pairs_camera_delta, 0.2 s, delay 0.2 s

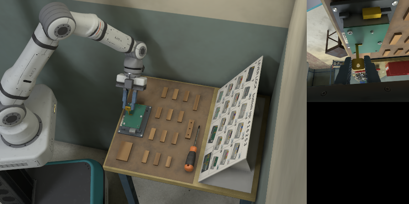R -96 16 1761, -12 97 22, 96 17 -21, 23. Base. Camera 1544, -8 -55 -83

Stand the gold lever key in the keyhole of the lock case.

position x=+1 y=+5 z=+7 rotation rx=+0.1 ry=+0.0 rz=-0.1 grip=-4 | base forward=+0 left=+0 turn_left=+0.0
